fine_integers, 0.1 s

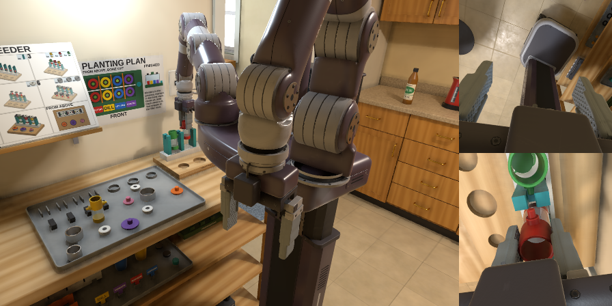R -82 -652 1041, 0 0 -100, 12 -99 0, 35. L 278 255 1214, 0 0 -100, 29 -96 0, 94. Base. Camera 551 548 1538, -54 -73 -42, -81 58 3
-8243,-65180,104078,31339,1939,26,3511,27784,25477,121443,-31047,-4642,65,9400,0,0,0

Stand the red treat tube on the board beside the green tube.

-8251,-65368,102973,31339,2077,36,19,27783,25510,121432,-31051,-4646,85,9400,5,-3,3
